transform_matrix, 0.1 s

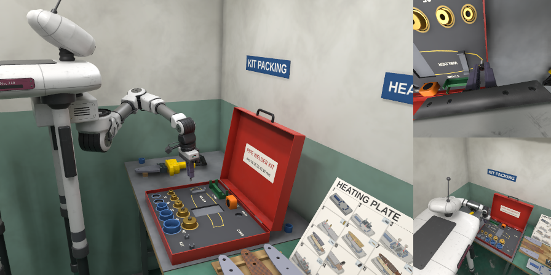R 603 -112 97, 11 1 -99, 5 100 1, 12. Base. Camera -6 -1250 676, 49 82 -30, 86 -51 1
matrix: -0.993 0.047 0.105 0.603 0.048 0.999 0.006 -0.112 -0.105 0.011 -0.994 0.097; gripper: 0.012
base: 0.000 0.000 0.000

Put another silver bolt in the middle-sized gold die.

matrix: -0.994 0.047 0.101 0.563 0.047 0.999 -0.001 -0.152 -0.101 0.003 -0.995 0.100; gripper: 0.000
